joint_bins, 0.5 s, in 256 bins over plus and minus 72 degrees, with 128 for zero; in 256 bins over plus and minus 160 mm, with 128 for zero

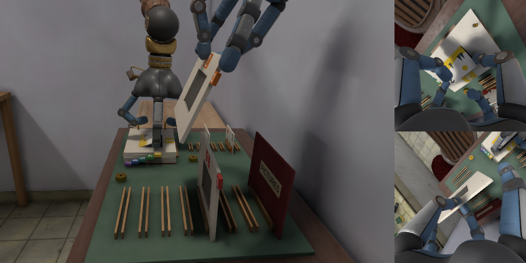R joints 30 99 -101 76 118 -100 44, 696 -170 1183, -42 -1 -91, 91 0 -42, 0, tips 0 -9 178, 116 0 177, 0 10 178, -116 0 177. L joints 31 94 -121 106 89 -58 -16, 606 106 942, -5 -1 -100, -2 100 -1, 85, tips 0 53 179, 34 0 132, 1 -52 180, -35 0 132. Torso joints 455. Base. Camera 613 -627 1217, 13 93 -34, 99 -12 5

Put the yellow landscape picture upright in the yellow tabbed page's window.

128 128 128 128 128 128 128 0 128 128 128 128 128 128 128 128 128 128 128 128 128 128 128 128 128 128 128 126 128 133 128 128 128 128 128 123 128 128 128 128 128 128 128 128
